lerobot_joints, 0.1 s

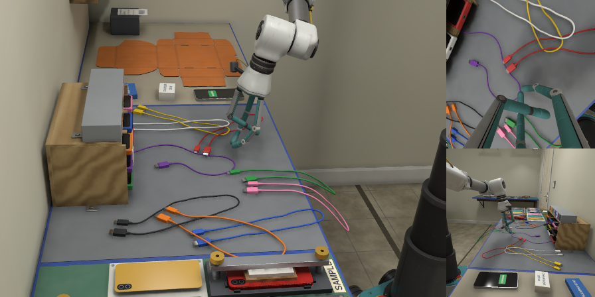R joints 32 61 -65 121 37 -77 -102, 486 -308 895, 26 -9 -96, -92 29 -28, 35, tips 0 54 154, 7 4 199, -8 4 200. Torso joints 520. Base. Camera 1139 751 1596, -44 -74 -50, -87 48 5
{"j1.pos": 32.0, "j2.pos": 61.2, "j3.pos": -65.1, "j4.pos": 121.5, "j5.pos": 37.4, "j6.pos": -76.7, "j7.pos": -101.9, "grip.pos": 20, "thumb_x.pos": 0.0, "thumb_y.pos": 53.6, "thumb_z.pos": 154.2, "index_x.pos": 7.3, "index_y.pos": 4.4, "index_z.pos": 199.4, "middle_x.pos": -7.8, "middle_y.pos": 4.3, "middle_z.pos": 199.7, "t1.pos": 520.3, "forward.pos": 0.0, "left.pos": 0.0, "turn_left.pos": 0.0}

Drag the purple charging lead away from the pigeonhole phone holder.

{"j1.pos": 31.6, "j2.pos": 62.6, "j3.pos": -65.1, "j4.pos": 122.3, "j5.pos": 37.7, "j6.pos": -75.7, "j7.pos": -102.9, "grip.pos": 20, "thumb_x.pos": 0.0, "thumb_y.pos": 53.5, "thumb_z.pos": 154.5, "index_x.pos": 7.7, "index_y.pos": 4.2, "index_z.pos": 200.1, "middle_x.pos": -7.7, "middle_y.pos": 4.1, "middle_z.pos": 199.7, "t1.pos": 520.3, "forward.pos": -0.1, "left.pos": -0.1, "turn_left.pos": 0.0}
